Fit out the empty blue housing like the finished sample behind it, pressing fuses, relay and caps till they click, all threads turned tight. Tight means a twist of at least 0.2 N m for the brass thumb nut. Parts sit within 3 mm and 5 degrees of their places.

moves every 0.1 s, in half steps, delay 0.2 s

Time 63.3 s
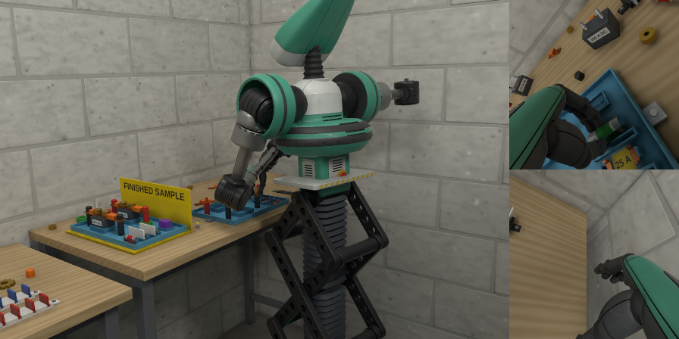C511 R556577771500600500450500587096t515488623i521606624m504606625r487607622l472604602e648524717 L499617699492599490580500439013t513468624i523441625m507440625r490459557l478459552e482594617

hold
hold
hold
L502502501502500501500t505477491m499510495r500499500
L500500500t504484495i500506498m499507497r500500502l500501501
L500500500t503495499i501499500m499500499r500502507l501502505
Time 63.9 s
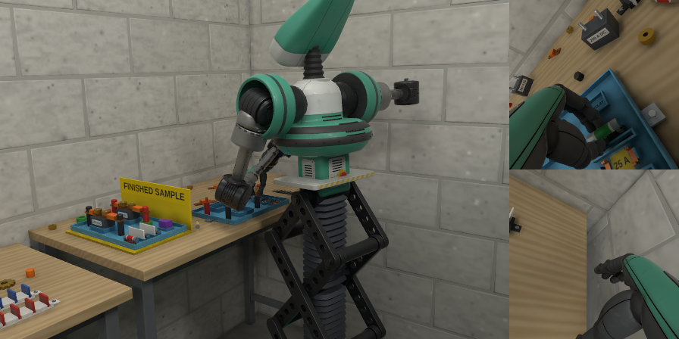C511 R556577771500600500450500587096t515488623i521606624m504606625r487607622l472604602e648524717 L499617700492599490580500440012t512468624i523441625m507440625r490457556l478458551e482594618

L500498500t502502500i501495500m499496500r500502508
L500494500t503503500i501495500r500501506
L500490500t502504500i500496500m500496500r500500504l500500502
L498486499505500497500t501502500m500499500l500500502
L497486497512500492500i499500500
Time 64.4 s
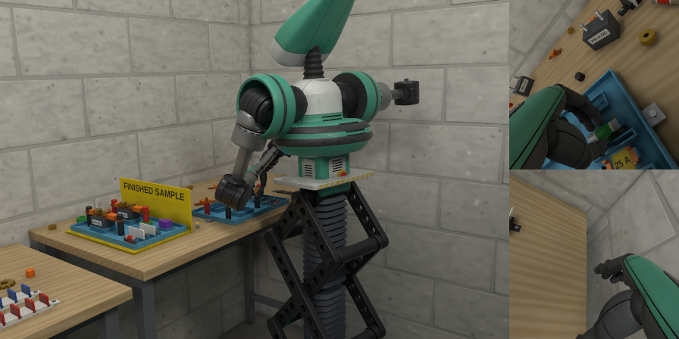C511 R556577771500600500450500587096t515488623i521606624m504606625r487607622l472604602e648524717 L499615700492599491580501439020t515471624i524435625m506435625r490460565l479460557e482594618

L495486496515500489500i500501500l500500502
L495486496513500490500
L497492497509500495500
Ll500501501
hold
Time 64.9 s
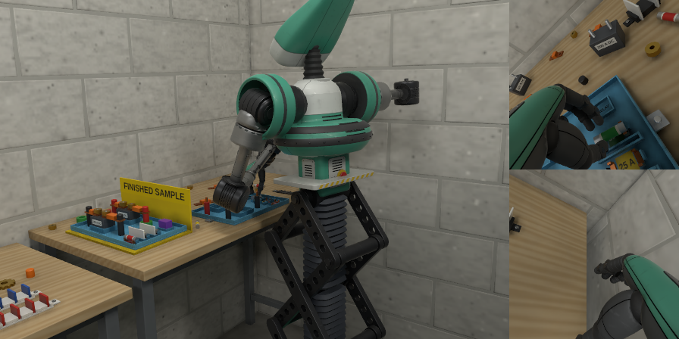C511 R556577771500600500450500587096t515488623i521606624m504606625r487607622l472604602e648524717 L498613699499600501580501440020t515471624i524436625m506436625r490459566l478460559e480594612

hold
L502502501498500499500t500496500i500504500m500505500l501500500
L502502501
L500502503i500505500m500505500
Lt500497500i500505500m500505500
Lt500497500i500505500m500505500
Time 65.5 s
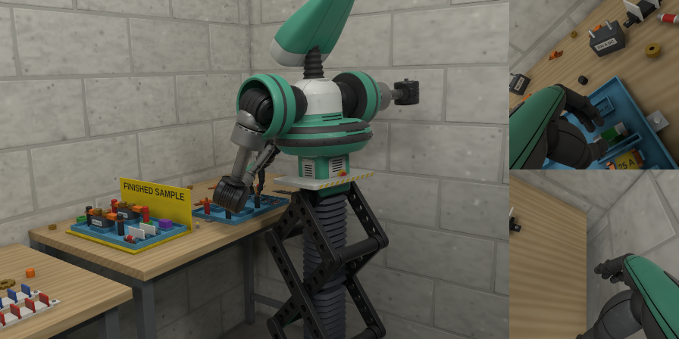C511 R556577771500600500450500587096t515488623i521606624m504606625r487607622l472604602e648524717 L498613699500600500580501440013t515468624i524440625m506440625r490459566l479461560e481594612

Lt499497500i500505500m500505500
Lt499497500i500505500m500505500
Lt500497500i500505500m500505500
L501504498t500496500
L500510500
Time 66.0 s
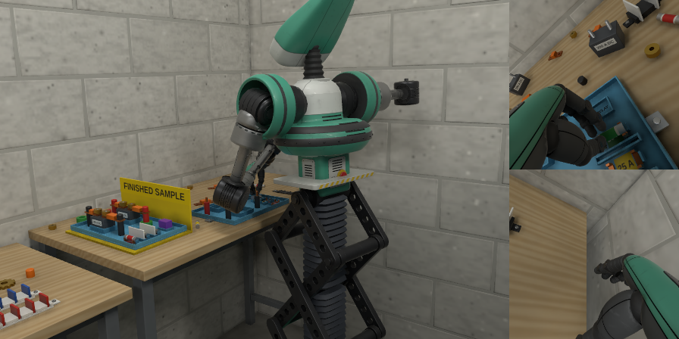C511 R556577771500600500450500587096t515488623i521606624m504606625r487607622l472604602e648524717 L498613700500600500580501440001t515464624i524447626m506447625r490459566l479461560e481594613

L500514500t500496501
L501518498t500496500m500499500
L504522498t500498499i499502499m500500501
L504522498t501494497i499504498m500503499r500500498l500500499
Lr500500497l500500497
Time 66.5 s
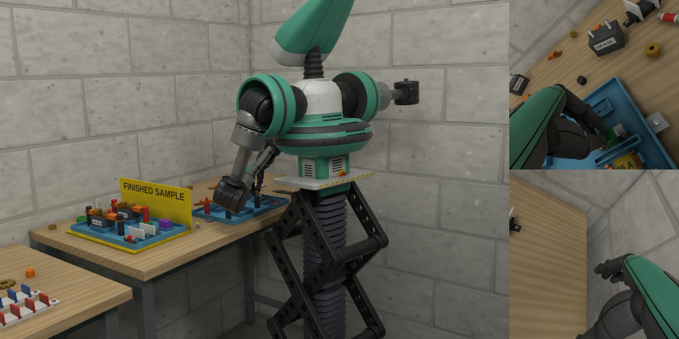C511 R556577771500600500450500587096t515488623i521606624m504606625r487607622l472604602e648524717 L498615700499600501580501440000t515459625i524449626m506449625r490459566l479461560e481594612

Lm500503499
Lr500500497l500500497
hold
Lt501494498i499502500m500503499l500499499
L503504500t501502500i501494502m500495501
L500492500t500516501i502481502m500481502r500500502l500500502
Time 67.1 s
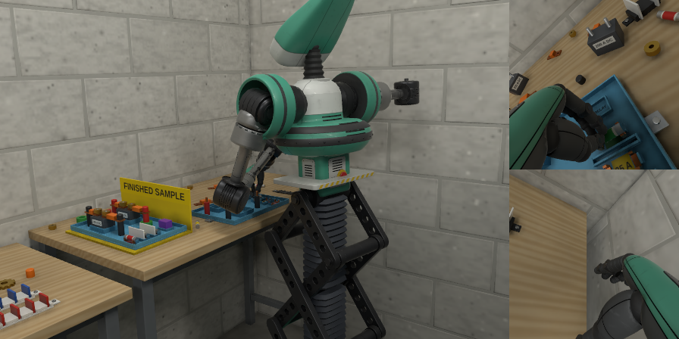C511 R556577771500600500450500587096t515488623i521606624m504606625r487607622l472604602e648524717 L498616700499600501580502440000t515460624i524451625m506449624r490460562l479461556e481594612

L499480502500500500500t500526501i502473501m501475501r500501503
L499470502t500524500i500477499m500476500
L500468500i498485498r500500502l500500502
L500472500e494496513
L500484500
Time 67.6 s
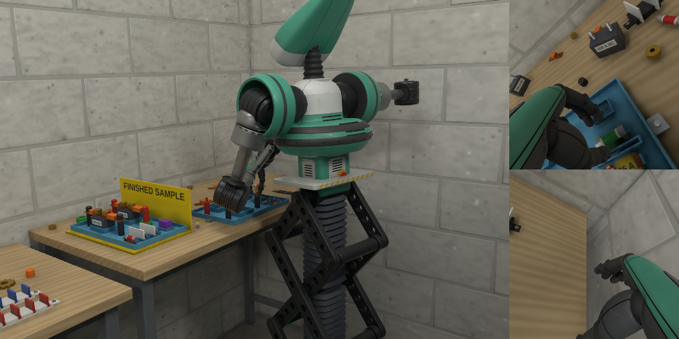C511 R556577771500600500450500587096t515488623i521606624m504606625r487607622l472604602e648524717 L498611700499600501580501440046t515484625i525424626m507422626r491460565l478461557e481594614

L500494500i500499500l501500501
hold
hold
B500501499
B496505492
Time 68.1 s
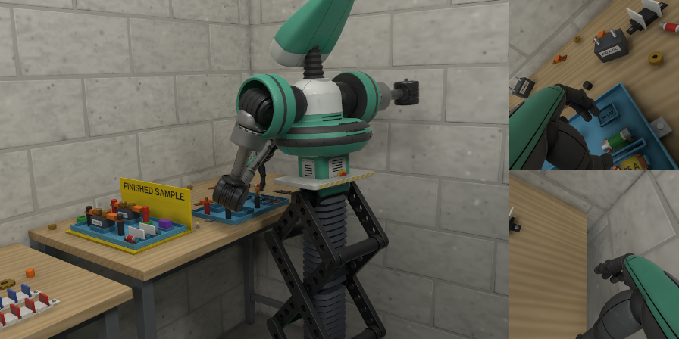C511 R556577771500600500450500587096t515488623i521606624m504606625r487607622l472604602e648524717 L498608700499600501580501440053t515488624i523420625m506419626r491460566l479461559e480594615

B491514478
B484524462
B480533449
B477538441
B476540439
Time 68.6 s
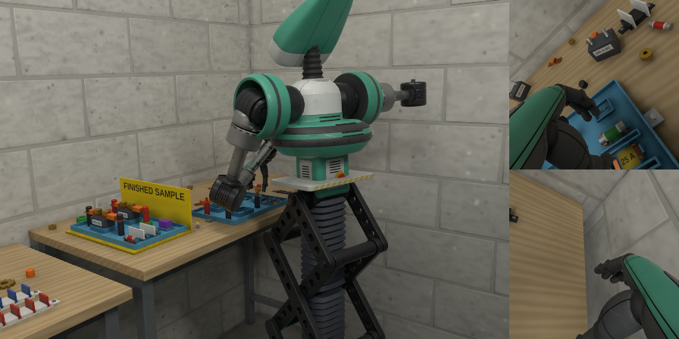C511 R569577757500600499461501592096t515488623i521606624m504606625r487607622l472604602e652524697 L503608694499600501572501430053t515488624i523420625m506419626r491460566l479461559e475594612

B477538442
B481532450
B485524461
B491514476
L502500505500500500500
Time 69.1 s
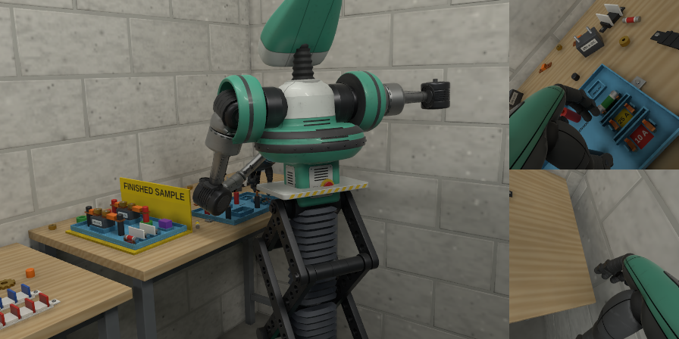C511 R583577734500600500478500598096t515488623i521606624m504606625r487607622l472604602e655524656 L506608683500600501559501419053t515488624i523420625m506419626r491460566l479461559e465594607

hold
hold
hold
hold
hold
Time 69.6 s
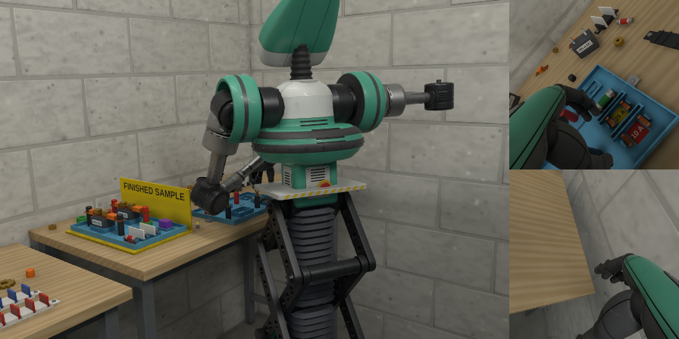C511 R585578734500600499479501598096t515488623i521606624m504606625r487607622l472604602e655524653 L507608684499600501557501418053t515488624i523420625m506419626r491460566l479461559e464594607

L501500498
hold
hold
hold
L486484499
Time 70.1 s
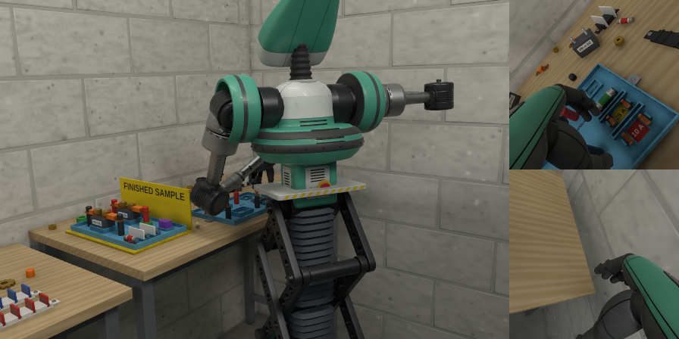C511 R584577733500600499479500598096t515488623i521606624m504606625r487607622l472604602e655524653 L507608683499600501557501418053t515488624i523420625m506419626r491460566l479461559e464594607

L467470496500498500500
L445460493500496500500
L426456492500496500500
L407460491500496500500
L498500499500500500500
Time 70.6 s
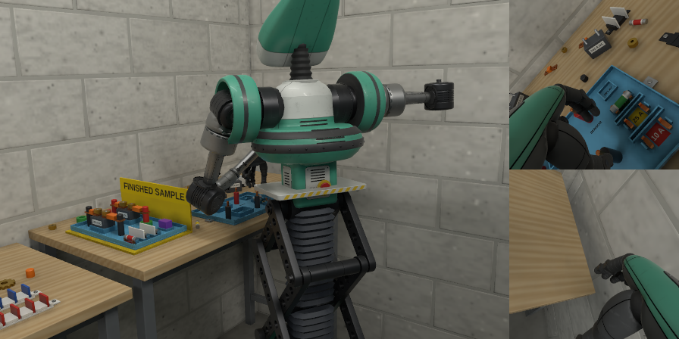C511 R584577733500600500479500598096t515488623i521606624m504606625r487607622l472604602e655524653 L497601682500600501559501419053t515488624i524420625m506419626r491460566l479461559e459593606

hold
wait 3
L501500503
L509500514
L521500528
L534498546
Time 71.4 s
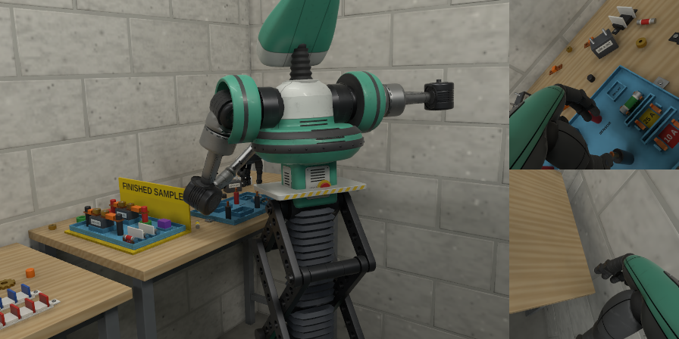C511 R584577733500600500479500598096t515488623i521606624m504606625r487607622l472604602e655524653 L497601682500600501559501419053t515488624i524420625m506419626r491460566l479461559e460593607

L544500558
L550500569498500499500
L554500575
L550498569
L544498558501502498500e535476548
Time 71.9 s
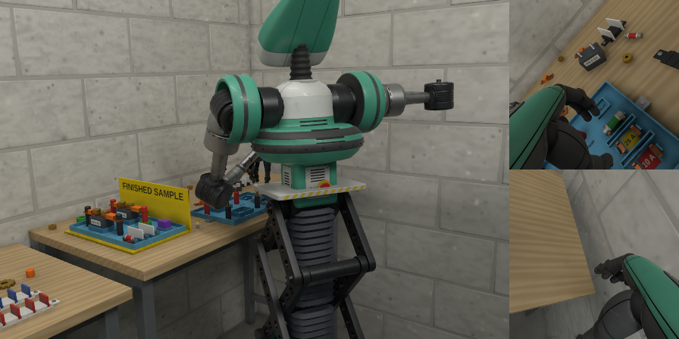C511 R584577733500600500479500598096t515488623i521606624m504606625r487607622l472604602e655524653 L508601697500600500559500419053t515488624i524420625m506419626r491460566l479461559e472590621

L532500543e514476540
L522500530e499478534
L511500515e496486520
hold
hold
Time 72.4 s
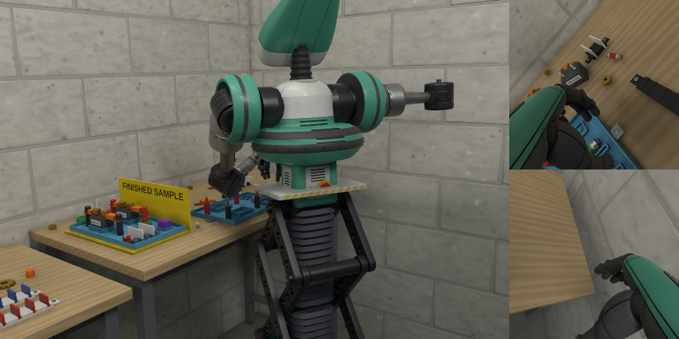C511 R584577733500600500479500598096t515488623i521606624m504606625r487607622l472604602e655524653 L517601709500600500559500419053t515488624i524420625m506419626r491460566l479461559e476584631

hold
hold
hold
Le486490509
L500498500e461472528
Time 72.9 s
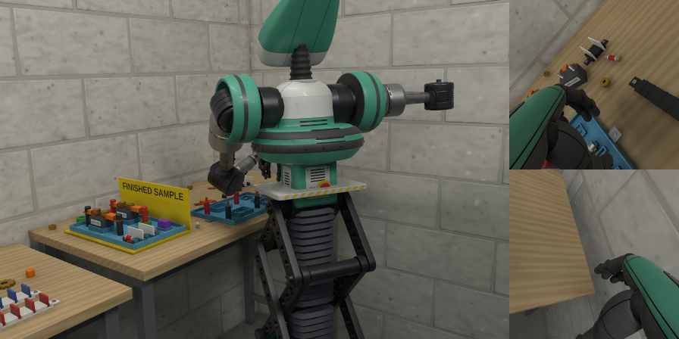C511 R584577733500600500479500598096t515488623i521606624m504606625r487607622l472604602e655524653 L517601709500600500558500419053t515488624i524420625m506419626r491460566l479461559e476584631

Le445454541
Le443446542
L499498502e447438541
Le454434540
Le459428538
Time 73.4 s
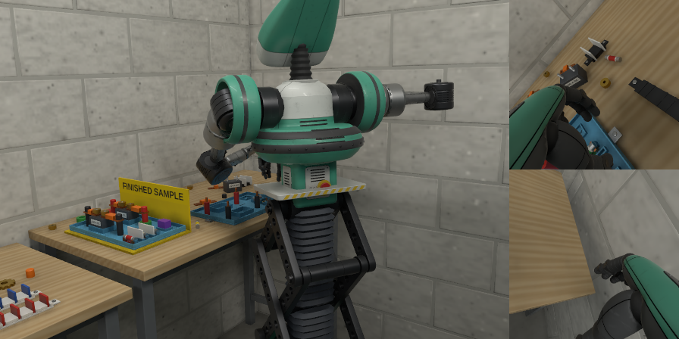C511 R584577733500600500479500598096t515488623i521606624m504606625r487607622l472604602e655524653 L517601709500600500558501419053t515488624i524420625m506419626r491460566l479461559e463573640

Le464424535
Le472422534
L500498500e479418532
Le486414531
Le493410528
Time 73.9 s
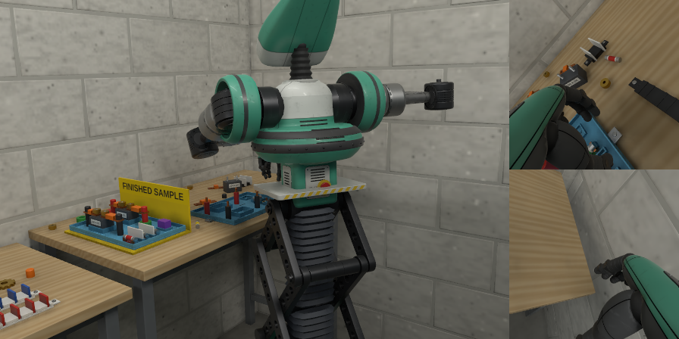C511 R584577733500600499479500598096t515488623i521606624m504606625r487607622l472604602e655524653 L517601709500600501558501419053t515488624i524420625m506419626r491460566l479461559e455553649

L503498499e501410524
L503496499e507408520
Le508436512
hold
hold
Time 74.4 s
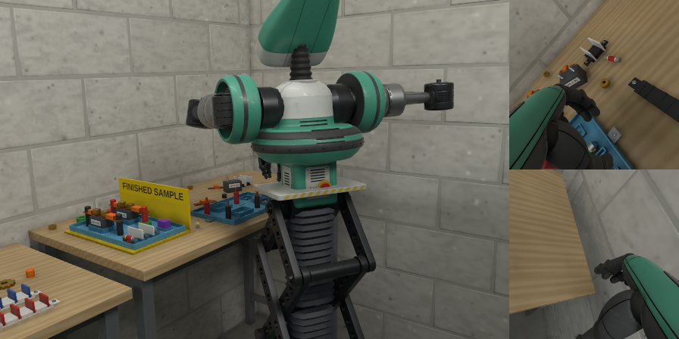C511 R584577733500600500479500598096t515488623i521606624m504606625r487607622l472604602e655524653 L517601709500600501558501419053t515488624i524420625m506419626r491460566l479461559e456531655

L498500499
hold
L496498499
L480496492501498498500
L457492485
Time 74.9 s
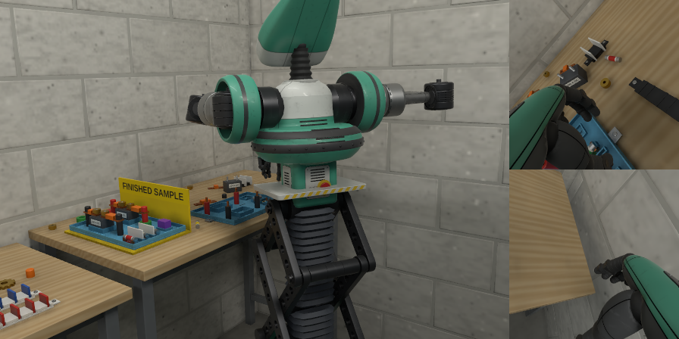C511 R584577733500600499479500598096t515488623i521606624m504606625r487607622l472604602e655524653 L516601709500600500558500419053t515488624i524420625m506419626r491460566l479461559e455531655

L431486479500496500500e439484469
L413484474e431474462
L400482469500496500500
L396482465498494499500
L396480465500494500500e423480429
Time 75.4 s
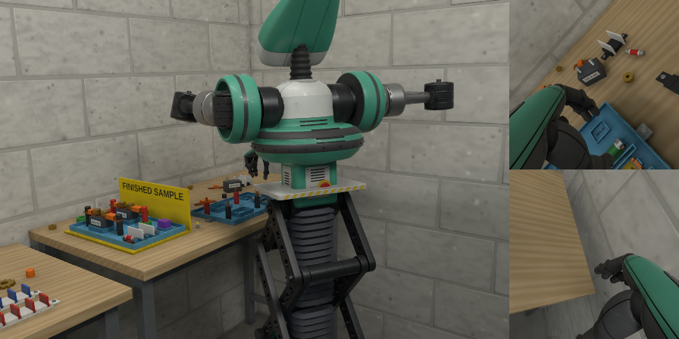C511 R584578733500600499479501598096t515488623i521606624m504606625r487607622l472604602e655525653 L498598703500600501561500421053t515488624i524420625m506419626r491460566l479461559e439527646

L396482465499494502500e431476425
L395480467499494502500
L395482467
L395482467500496500500
L396482465500494500500e455488402
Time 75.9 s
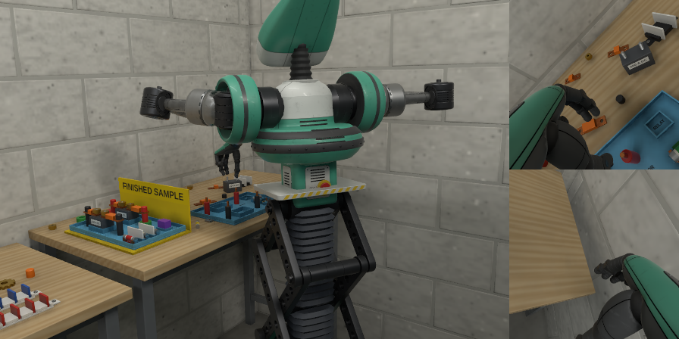C511 R584577733500600499479500598096t515488623i521606624m504606625r487607622l472604602e655524653 L468592693500600501565500424053t515488624i524420625m506419626r491460566l479461559e420522624

L396480465499494502500
L395480467499494502500
L395482467500494500500
L396482465500494500500
L394480464500494500500
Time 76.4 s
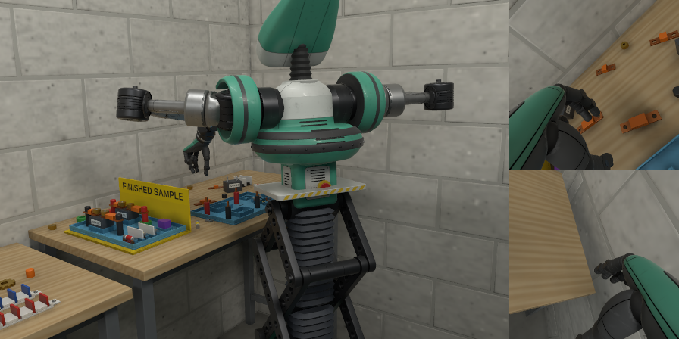C511 R584577733500600500479500598096t515488623i521606624m504606625r487607622l472604602e655524653 L443588685500600501568500427053t515488624i524420625m506419626r491460566l479461559e411522598

L393480466499494502500
L395480467499494502500
L395482467
L395482467500496500500
L396482465500494500500
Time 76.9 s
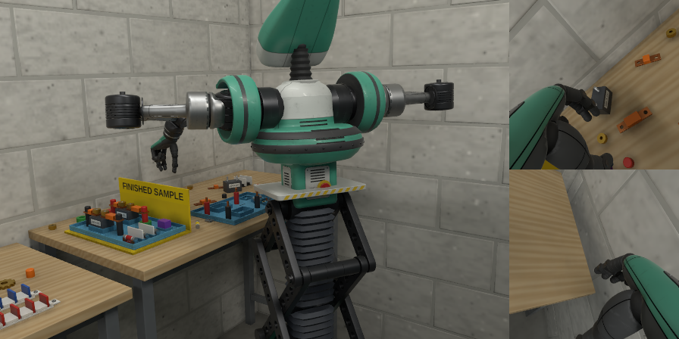C511 R584577733500600500479500598096t515488623i521606624m504606625r487607622l472604602e655524653 L415583676500600500572500430053t515488624i524420625m506419626r491460566l479461559e411525576

L396482465500494500500
L396484465499494502500
L395492467501494503500
L397506468502494501500
L403532468500494500500
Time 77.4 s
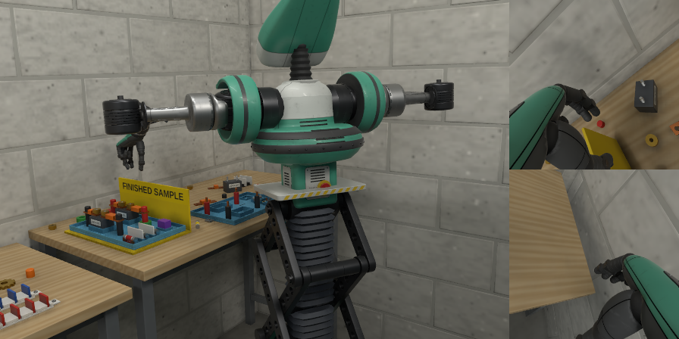C511 R584577733500600500479500598096t515488623i521606624m504606625r487607622l472604602e655524653 L384579667500600500575500434053t515488624i524420625m506419626r491460566l479461559e413527565

L413556470
L422572473499496502500
L426578475501496503500
L430582476502496501500
L430582475500496500500
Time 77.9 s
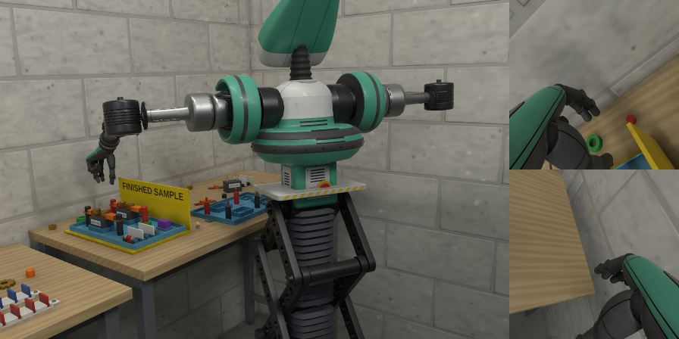C511 R584577733500600500479500598096t515488623i521606624m504606625r487607622l472604602e655524653 L364593660501600500577500437053t515488624i524420625m506419626r491460566l479461559e413528566

L435576479499496502500e489502539
L443568482e491500539
L456550487501498503500e492500538
L470536490
L486516497502498501500
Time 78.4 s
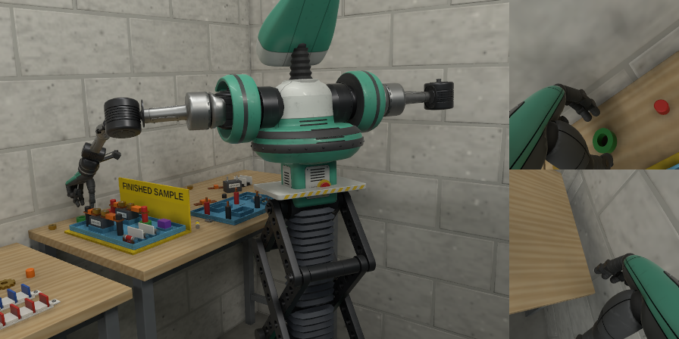C511 R584577733500600499479501598096t515488623i521606624m504606625r487607622l472604602e655524653 L347613654500600500579500439053t515488624i524420625m506419626r491460566l479461559e411528576

hold
hold
L500498500
hold
L500500500
L502504501
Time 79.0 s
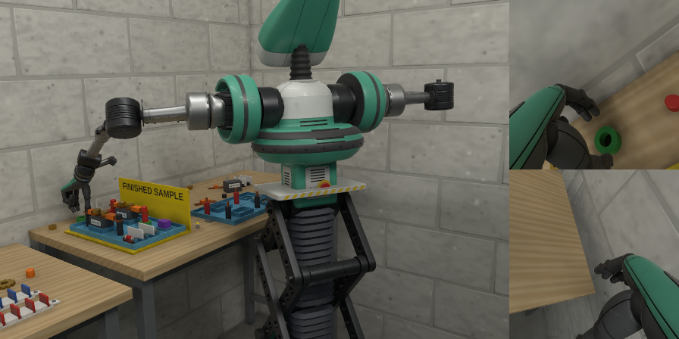C511 R584577733500600500479500598096t515488623i521606624m504606625r487607622l472604602e655524653 L346614654500600501580500439053t515488624i524420625m506419626r491460566l479461559e411529577

L503506499
L501508496
L501508496
L501508498
L503508499
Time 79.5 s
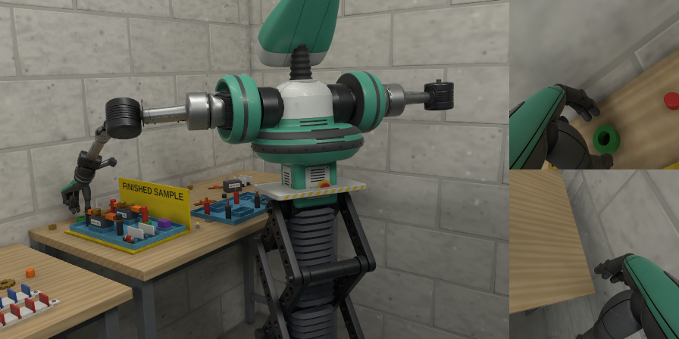C511 R584577733500600500479500598096t515488623i521606624m504606625r487607622l472604602e655524653 L346616654500600501580500439053t515488624i524420625m506419626r491460566l479461559e411529577

L503508499497500501500
L501508498
L500508500500500500500
L500510500
L500510500
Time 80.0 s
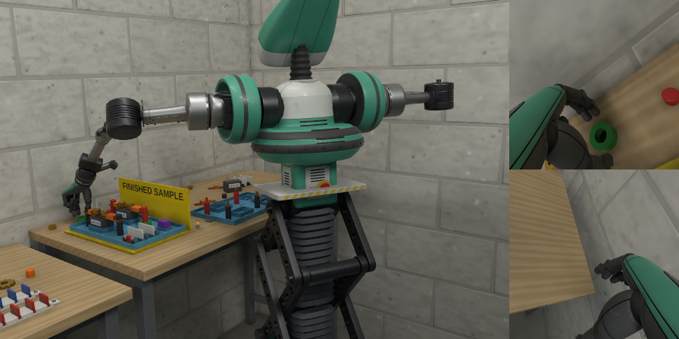C511 R584577733500600500479500598096t515488623i521606624m504606625r487607622l472604602e655524653 L347618654500600500580500439053t515488624i524420625m506419625r491460566l479461559e411529578

L498510499
L500508500
L500508500
L500508500
L500508500
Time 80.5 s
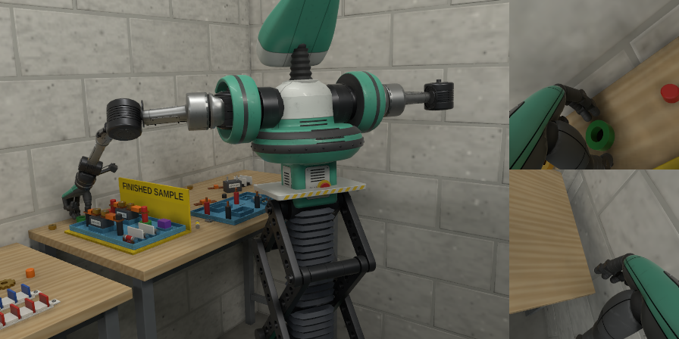C511 R584577733500600500479500598096t515488623i521606624m504606625r487607622l472604602e655524653 L347621654500600500580500439053t515488624i524420625m506419626r491460566l479461559e410530580

hold
L500500500
hold
hold
L501500498
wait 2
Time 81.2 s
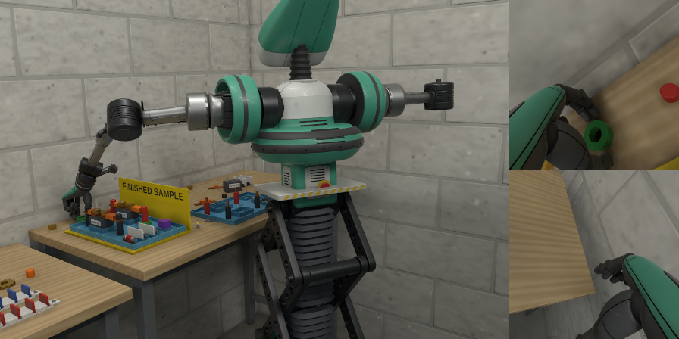C511 R584577733500600500479500598096t515488623i521606624m504606625r487607622l472604602e655524653 L347621654500600500580500439053t515488624i524420625m506419625r491460566l479461559e410530580

Lt500497500i500502500m500502500
Lt500495500i500505500m500505500
Lt500495500
Lt500496500i500504500m500505500
Lt500496500i500504500m500505500
Lt500496500i500504500m500505500
